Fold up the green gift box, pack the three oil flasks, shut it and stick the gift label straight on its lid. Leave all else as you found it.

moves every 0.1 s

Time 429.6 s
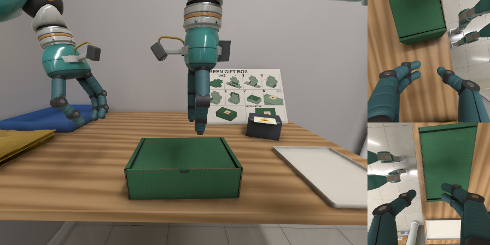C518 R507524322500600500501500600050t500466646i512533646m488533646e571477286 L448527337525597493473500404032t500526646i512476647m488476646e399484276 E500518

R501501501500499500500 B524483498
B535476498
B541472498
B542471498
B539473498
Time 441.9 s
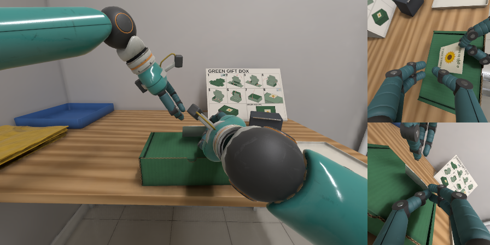C518 R516537342495523597562425521000t500497645i512506646m488507646e576545242 L498530357550580533517528405011t500515646i512486646m488486646e420496282 E500518

R499504496494500500500 L498504501
R499503497495500500500 L498504501
R500503498495500500500 L499504500
R500504497495500500500 L499504500
R500504497495500500500 L499504500
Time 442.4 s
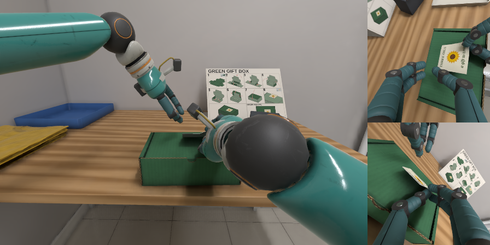C518 R516539340495531595562427528000t500497645i512506646m488507646e576545243 L498532357550580533518528406011t500515646i512486646m488486646e420497281 E500518

R500504498495500500500 L498504501
R500504498495500500500 L498504501
R500504498495500500500e501497505 L499503500
R500504499495500500500 L500502500
R500504499495500500500 L499502500
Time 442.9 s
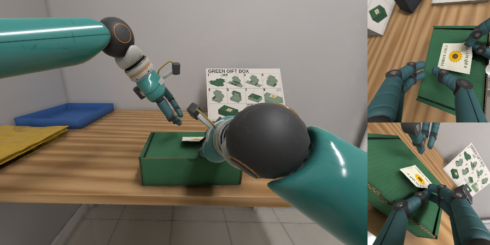C518 R516542339495541591562430535000t500497645i512506646m488507646e576544245 L497534357550580533517528406011t500515646i512486646m488486646e420498281 E500518

hold
R500501500
hold
hold
hold
hold
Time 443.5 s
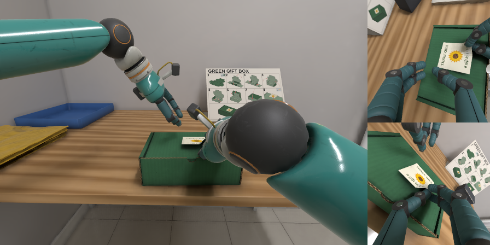C518 R515543339495543590562431537000t500497645i512506646m488507646e575544245 L497534357550580533517528406011t500515646i512486646m488486646e420498281 E500518

R501500500
hold
hold
hold
R500499501500499500500 L508503491
R501499501500498500500 L515506483
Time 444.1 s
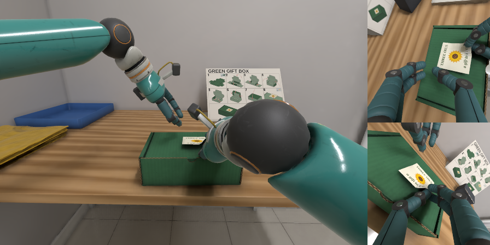C518 R516543339494543590562431537000t500497645i512506646m488507646e576544245 L498534356550580533518528406011t500515646i512486646m488486646e420499281 E500518

L517509479
R500501500500499500500 L515510480
L512511484
L509512489
L506511494
